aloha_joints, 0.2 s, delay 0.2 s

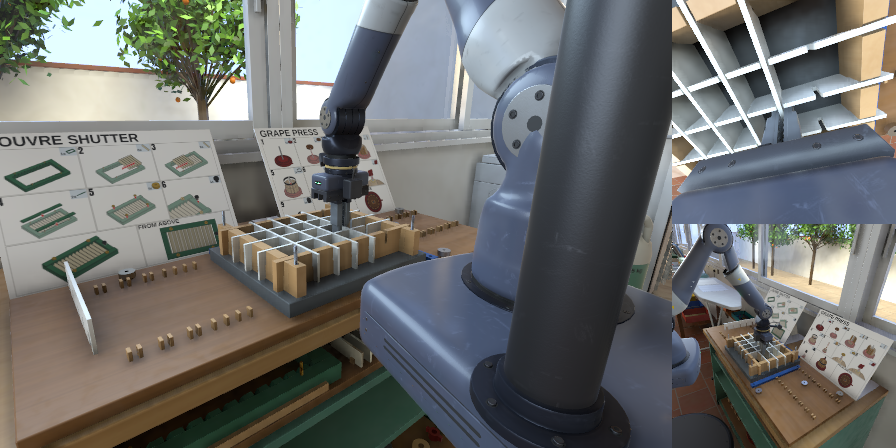R joints -6 44 98 0 37 -9, 471 47 79, 0 0 -100, 27 -96 0, 4. Torso joints 513. Base. Camera -182 360 317, 87 -40 -29, -42 -91 2
[-0.112, 0.776, 1.718, 0.001, 0.644, -0.165, 0.04, 0.513, 0.000, 0.000, 0.000]

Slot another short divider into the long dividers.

[-0.113, 0.777, 1.718, 0.001, 0.644, -0.164, 0.18, 0.513, 0.000, 0.000, 0.000]
